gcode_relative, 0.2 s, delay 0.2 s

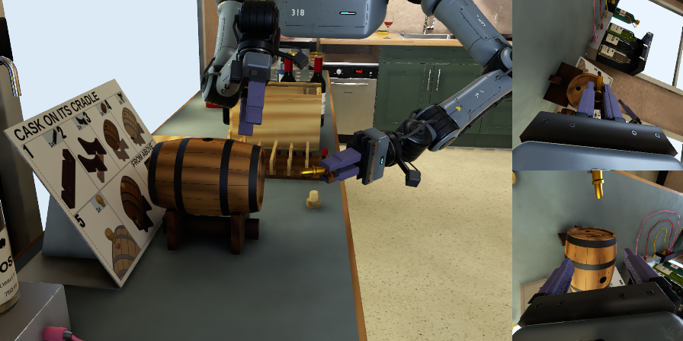R 607 -83 221, 49 3 -87, 81 35 47, 92. L 618 71 144, 69 -72 -12, 21 4 98, 17. Base. Camera 1455 124 464, -91 -21 -36, -22 97 0

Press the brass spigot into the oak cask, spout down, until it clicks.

T1 G91 G1 X1.7 Y-35.3 Z-0.1 A1.6 B0.2 C-1.2 S92.1
T2 G91 G1 X1.6 Y-5.7 Z-5.8 A-2.9 B6.7 C-2.6 S0.0
